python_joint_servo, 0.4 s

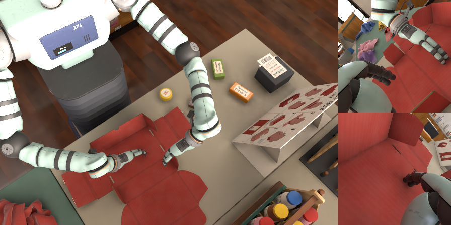R joints 48 30 -51 81 96 -69 -29, 470 -36 -3, 1 2 -100, 3 100 2, 81, tips 13 -32 88, 17 110 91, 3 112 90. L joints 63 33 -40 58 121 -89 -40, 579 114 114, 0 -9 -100, -1 100 -9, 81, tips 13 7 104, 18 -87 105, 4 -87 105. Torso joints 255. Base. Camera 830 -90 1123, -36 25 -90, 55 83 1
right.servo_j([0.834, 0.522, -0.883, 1.409, 1.679, -1.201, -0.509])
right.gripper.move(0.081)
right.move_thumb(0.013, -0.032, 0.088)
right.move_index(0.017, 0.110, 0.091)
right.move_middle(0.003, 0.112, 0.090)
left.servo_j([1.098, 0.577, -0.690, 1.021, 2.112, -1.556, -0.705])
left.gripper.move(0.081)
left.move_thumb(0.013, 0.007, 0.104)
left.move_index(0.018, -0.087, 0.105)
left.move_middle(0.004, -0.087, 0.105)
torso.move(0.255)
base.move(0.000, 0.000, 0.000)

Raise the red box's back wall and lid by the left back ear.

right.servo_j([0.831, 0.504, -0.892, 1.372, 1.673, -1.199, -0.528])
right.move_thumb(0.012, -0.029, 0.091)
right.move_index(0.017, 0.110, 0.090)
right.move_middle(0.003, 0.102, 0.095)
left.servo_j([1.082, 0.560, -0.695, 1.006, 2.076, -1.520, -0.711])
left.gripper.move(0.064)
left.move_thumb(0.013, 0.000, 0.105)
left.move_index(0.018, -0.074, 0.105)
left.move_middle(0.004, -0.077, 0.105)
